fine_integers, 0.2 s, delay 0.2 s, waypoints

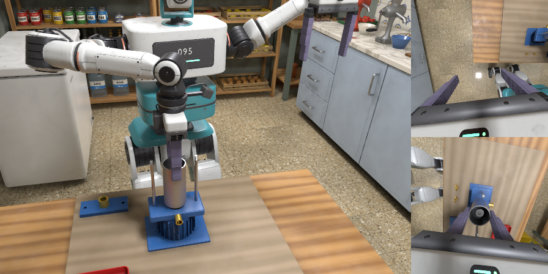R 481 -141 228, 0 0 -100, 99 -15 0, 59. L 380 347 448, 0 0 -100, 0 -100 0, 128. Base. Camera 1165 -334 732, -80 32 -50, 36 93 2
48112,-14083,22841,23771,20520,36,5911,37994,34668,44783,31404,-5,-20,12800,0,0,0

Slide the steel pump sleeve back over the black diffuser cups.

48112,-14083,22041,23864,20409,56,4911,38036,34605,44816,31405,-5,-17,12800,-1,2,-1
